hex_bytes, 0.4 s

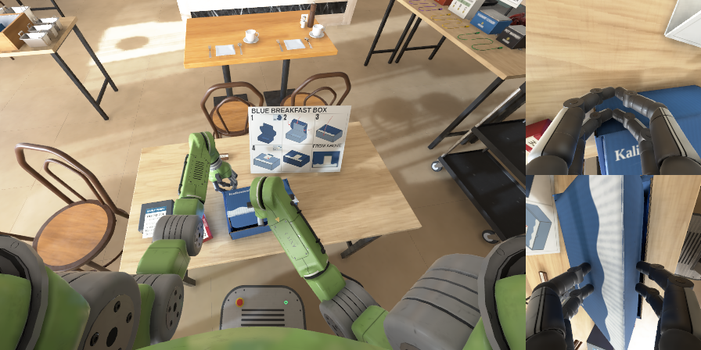R -2 688 308, -6 96 28, 20 28 -94, 64, tips 18 -39 147, 18 40 147, -18 41 147, -18 -39 147. L -138 767 435, 24 96 -10, 95 -22 20, 0, tips 19 8 146, 18 -5 146, -18 -7 146, -18 5 146. Base. Head 0 57. Camera 828, 0 84 54, 100 0 0

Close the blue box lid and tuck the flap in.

8068908839007FC8019C88008008008007F08038007F2803800800800800800800800800800FFF800800800800800800800800800800800800800800800800800
